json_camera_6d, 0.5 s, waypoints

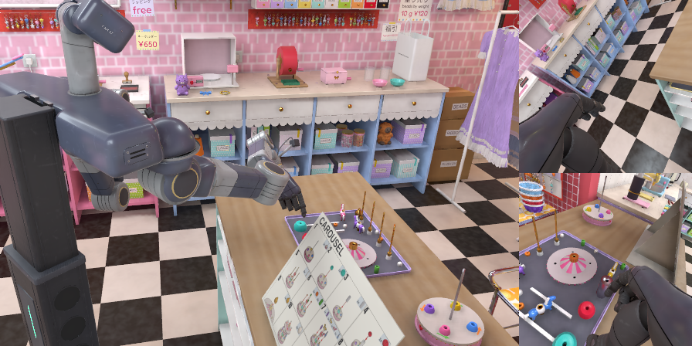R 123 111 1453, 30 78 54, 39 42 -82, 40, tips 15 9 125, 15 84 126, 7 44 74, -10 40 66, -21 39 59. L -403 -86 1594, -3 90 44, -32 41 -85, 96, tips 15 12 123, 21 -106 124, 4 -106 125, -13 -107 122, -28 -104 102. Base. Camera 858, 3 -90 -44
{"right": {"position": [0.123, 0.111, 1.453], "rotation": [0.869, -0.461, 0.181, 0.391, 0.416, -0.821], "gripper": 0.040, "thumb": [0.015, 0.009, 0.125], "index": [0.015, 0.084, 0.126], "middle": [0.007, 0.044, 0.074], "ring": [-0.010, 0.040, 0.066], "little": [-0.021, 0.039, 0.059]}, "left": {"position": [-0.403, -0.086, 1.594], "rotation": [0.946, 0.165, -0.280, -0.323, 0.407, -0.854], "gripper": 0.096, "thumb": [0.015, 0.012, 0.123], "index": [0.021, -0.106, 0.124], "middle": [0.004, -0.106, 0.125], "ring": [-0.013, -0.107, 0.122], "little": [-0.028, -0.104, 0.102]}, "base": [0.000, 0.000, 0.000]}

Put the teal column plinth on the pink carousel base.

{"right": {"position": [0.123, 0.111, 1.453], "rotation": [0.868, -0.462, 0.180, 0.391, 0.415, -0.821], "gripper": 0.040, "thumb": [0.015, 0.009, 0.125], "index": [0.015, 0.084, 0.126], "middle": [0.007, 0.044, 0.075], "ring": [-0.010, 0.040, 0.066], "little": [-0.021, 0.039, 0.059]}, "left": {"position": [-0.403, -0.086, 1.593], "rotation": [0.946, 0.164, -0.280, -0.323, 0.406, -0.855], "gripper": 0.096, "thumb": [0.015, 0.012, 0.123], "index": [0.021, -0.106, 0.124], "middle": [0.004, -0.106, 0.125], "ring": [-0.013, -0.107, 0.122], "little": [-0.028, -0.104, 0.102]}, "base": [0.028, -0.084, 0.163]}
